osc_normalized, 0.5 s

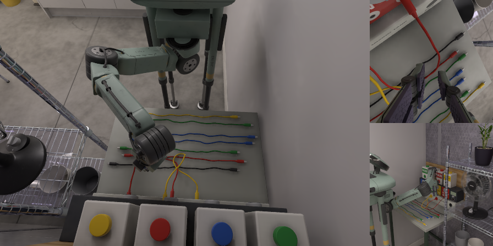R 697 -101 168, -9 -30 -95, -56 -77 30, 21. Base. Camera 865 54 802, -45 -4 -89, -6 100 -2

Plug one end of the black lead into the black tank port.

[-0.069, -0.423, -0.006, 0.116, -0.095, -0.475, 0.64, 0.000, 0.000, 0.000]
